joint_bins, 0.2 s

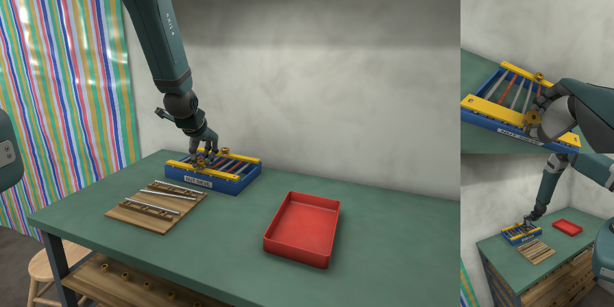R joints 19 60 97 -16 22, 644 -177 75, 13 19 -97, 80 -60 -1, 22, tips 16 26 124, 24 63 125, 6 63 126. Torso joints 765. Base. Camera -112 -331 393, 93 8 -36, 9 -100 0

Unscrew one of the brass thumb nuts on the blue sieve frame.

125 128 121 140 75 20 128 128 128 128 128 128 128 128 128 128 128 128 128
